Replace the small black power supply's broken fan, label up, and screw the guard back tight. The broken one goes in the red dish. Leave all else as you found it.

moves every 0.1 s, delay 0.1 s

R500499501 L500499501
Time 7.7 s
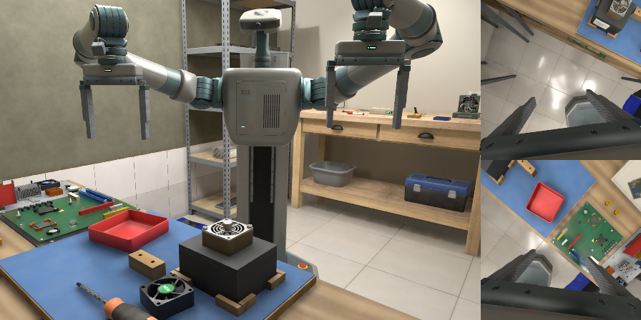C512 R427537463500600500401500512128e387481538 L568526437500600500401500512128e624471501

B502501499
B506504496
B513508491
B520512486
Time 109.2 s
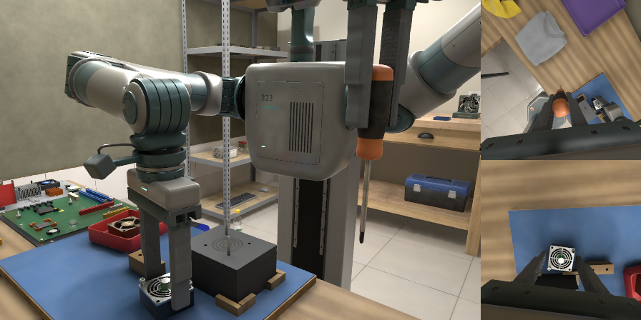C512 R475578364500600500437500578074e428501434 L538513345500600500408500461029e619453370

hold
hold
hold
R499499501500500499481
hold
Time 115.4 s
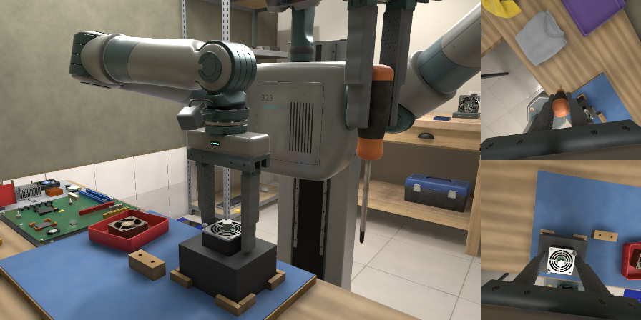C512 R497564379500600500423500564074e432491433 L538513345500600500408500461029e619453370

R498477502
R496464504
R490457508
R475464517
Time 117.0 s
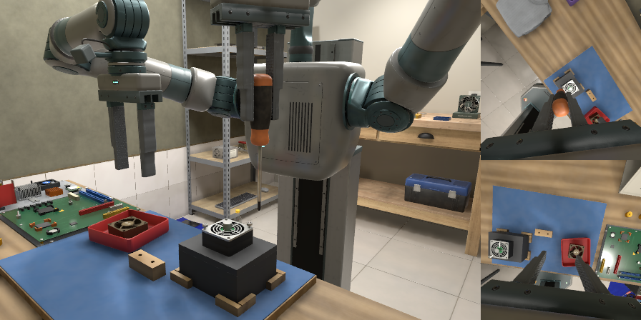C512 R453543407501600500423501564074e400483472 L507516379501600499408500461029e591440375

L498511504
L501506501500499501500
hold
hold
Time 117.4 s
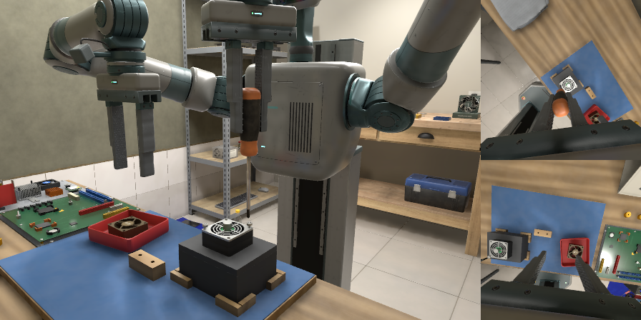C512 R453543407500600500423500564074e400483472 L506520381500600500408500461029e590441374

hold
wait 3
L502500500
R502499500
L502500500
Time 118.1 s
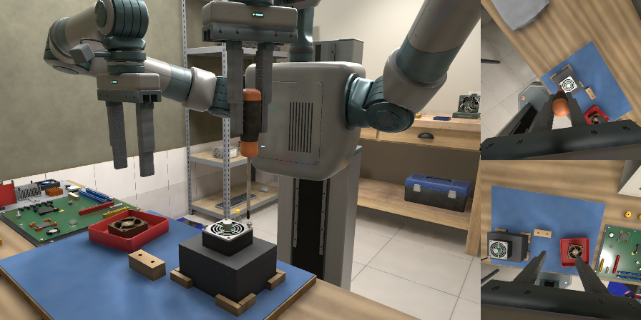C512 R453543407500600500423500564074e400483472 L506520381500600500408500461029e590441374

hold
hold
hold
L501500501
L501501501
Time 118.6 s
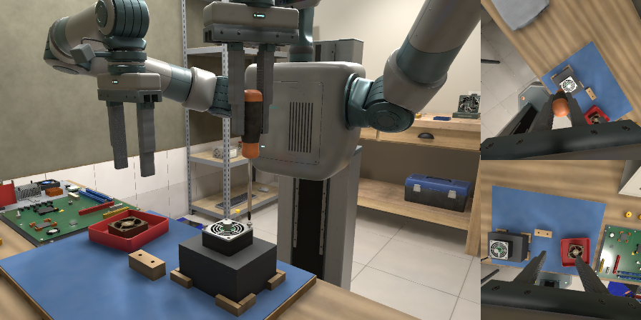C512 R453543406500600500423500564074e400483472 L506521380500600500408500461029e591441374

L501505501
L500507501500504500500
L500506500500525500500e496512490
L501504500500549499500e497520483
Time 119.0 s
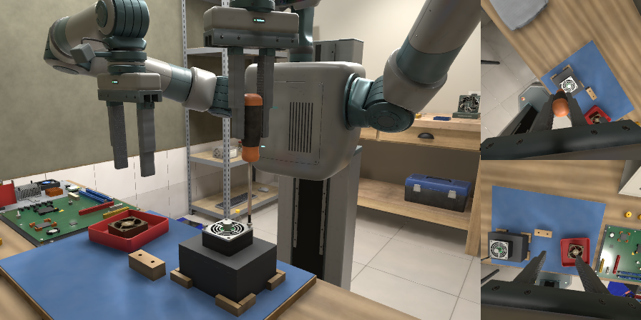C512 R453543407500600500423500564074e400483472 L506522381500600500405500469029e590442373

R500500501 L501504500500565500500e498526479
L501504500500571500500e498529478
L501504500500572500500e497529479
L501504500500572500500e496529480
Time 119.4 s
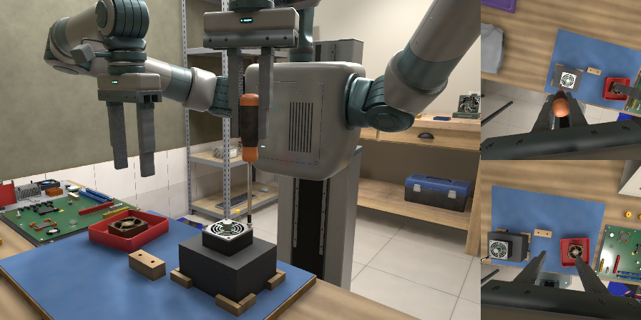C512 R453543407500600500423500564074e400483472 L506522381500600500413500550029e590451366

L501504500500572500500e496528481
L501504499500572500500e495528482
L501504499500572500500e495527484
L501504500500572500500e494527485
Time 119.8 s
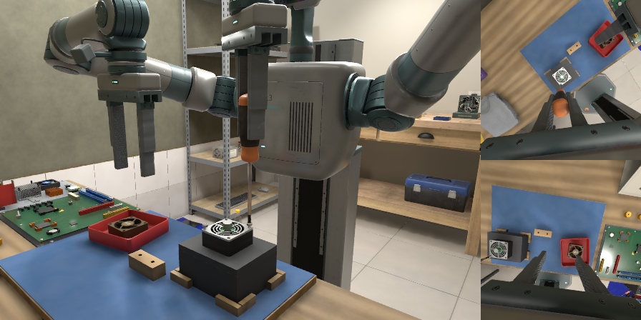C512 R453543407500600500423500564074e400483472 L506522380500600500485500599029e589460360

L500504500500572500500e493527486
L500503500500572500500e493526487
L500503500500572500500
L500503501500572500500e492524489
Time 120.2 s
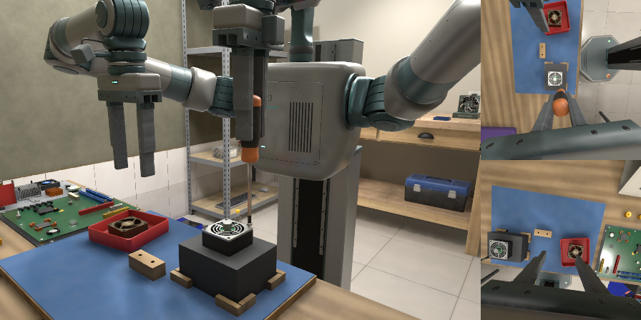C512 R453543407500600500423500564074e400483472 L506522380500600500568500574029e586468356

L500503501500573500500
L500503501500573500500e492523491
L500503501500572500500
L500503501500572500500
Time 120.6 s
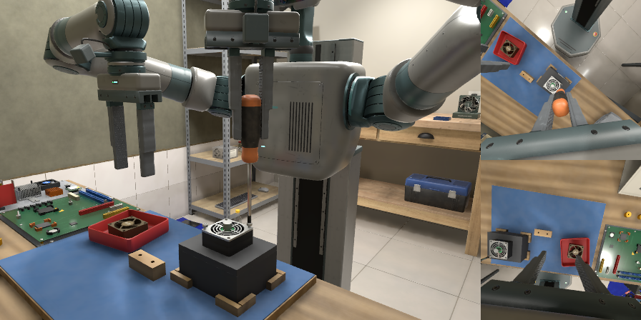C512 R453543407500600500423500564074e400483472 L506522380500600500600500493029e584475353

L500503501500572500500e491523493
L501503501500572500500
L501503501500572500500
L501503501500568500500e491523494
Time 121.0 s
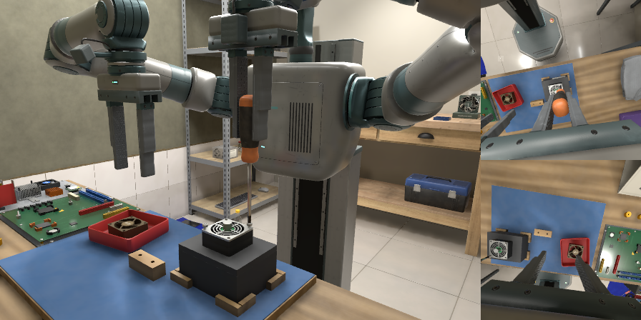C512 R453543407500600500423500564074e400483472 L506522380500600499557500418029e580483351

L501503501500548499500
hold
hold
hold
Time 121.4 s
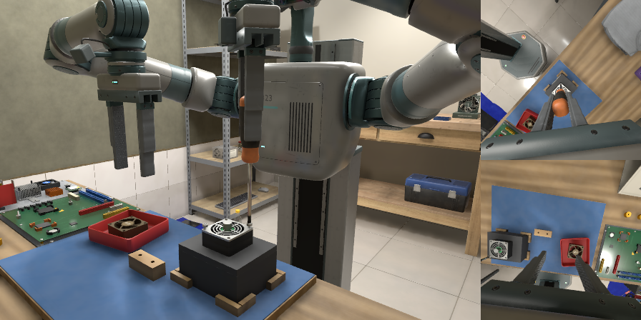C512 R453543407500600500423500564074e400483472 L506522380500600500519500402029e579486350

hold
L501498501e501496501
L501494501500497500500e504485504
L501493501500477500500e513467509
L501494501500454500500e516462511
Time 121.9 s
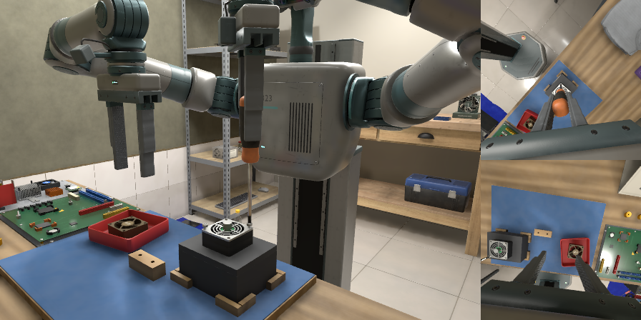C512 R453543406500600500423500564074e400483472 L506522380500600500521500402029e581481351

L501497501500437500500e514467511
L501499500500431501500
L500499500500429501500e508480508
L500499500500429500500
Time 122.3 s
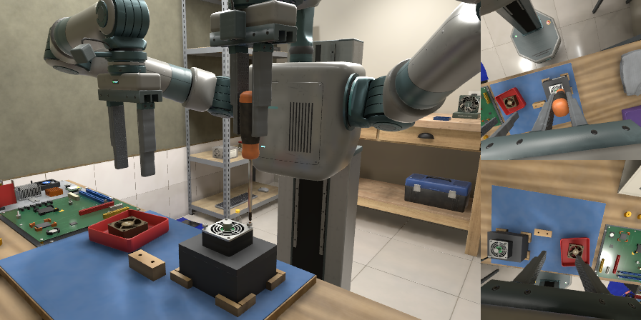C512 R453543407500600500423500564074e400483472 L506521380500600500583500444029e585470355

L501498501500428500500e506478510
L501499501500429500500
L501498502499432500500e505479511
L501499501500436500500
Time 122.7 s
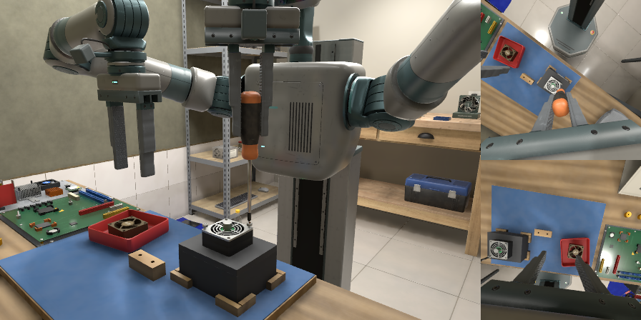C512 R453543407500600500423500564074e400483472 L506521380500600500596500529029e588462359

L501499501500437500500
L501499501500434500500
L501499501500431500500
L501499502500429500500e502479513
